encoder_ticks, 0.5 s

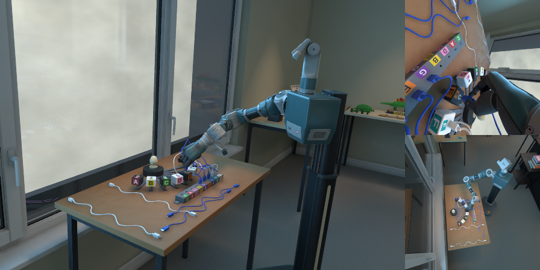R joints 50 46 -67 112 21 -76 14, 563 -170 108, 26 -54 -80, 81 58 -12, 1, tips 18 36 125, 16 57 126, 6 45 63, -10 43 56, -22 42 51. Torso joints 733. Base. Camera 959 1428 714, -27 -93 -26, -96 26 7
2618,2576,1285,3324,2285,1185,2206,1,18,36,125,16,57,126,6,45,63,-10,43,56,-22,42,51,733,0,0,2048

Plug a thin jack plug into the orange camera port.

2617,2574,1284,3314,2283,1193,2204,0,19,48,120,18,43,122,6,45,63,-10,43,56,-22,42,51,733,0,0,2048
